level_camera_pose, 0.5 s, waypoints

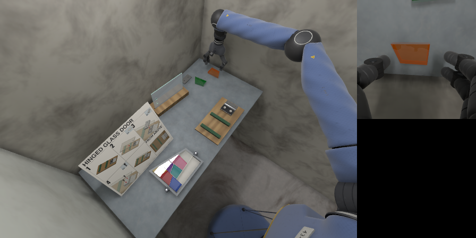R 215 902 930, -1 100 -1, -77 0 63, 91, tips 0 -57 176, 15 56 178, -15 56 178. Base. Camera 990, -4 88 48, 100 4 0
R554725483499600499423500563091t500500500i500500500m500500500 B500500500

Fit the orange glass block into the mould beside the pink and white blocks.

R555734486499600500423499563091
